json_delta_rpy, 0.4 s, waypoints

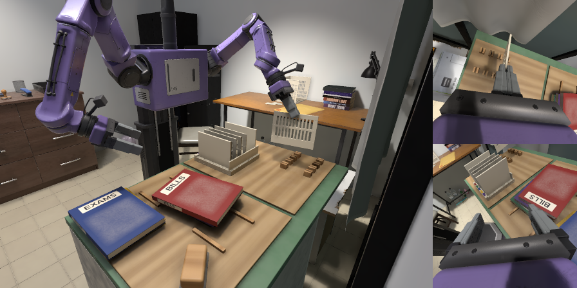R 333 -384 163, 41 77 -49, 86 -51 -9, 94. L 633 67 211, 62 -1 -79, 12 -99 11, 3. Base. Camera 938 -713 433, -60 70 -40, 76 65 0

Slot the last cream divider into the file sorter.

{"right": {"position": {"x": 0.0, "y": 0.5, "z": 0.4}}, "left": {"position": {"x": -121.0, "y": -61.0, "z": 4.2}, "rotation": {"roll": 1.1, "pitch": 1.3, "yaw": -2.2}, "grip": 0.00}}
